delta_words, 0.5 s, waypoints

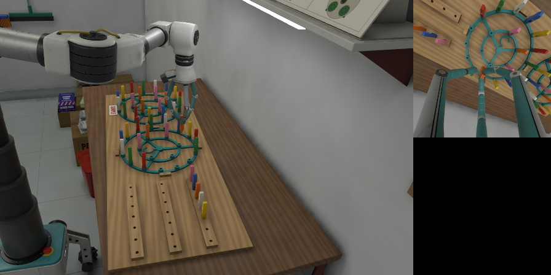R -44 599 1046, 0 100 -1, -24 1 97, 16, tips 0 -20 199, 10 4 198, -11 4 198. Base. Camera 769, 4 54 84, 100 -7 0

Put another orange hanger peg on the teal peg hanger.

R left 10 down 2 away 35 ccw 1 close 15t500500500i493499498m506499498 B500500500
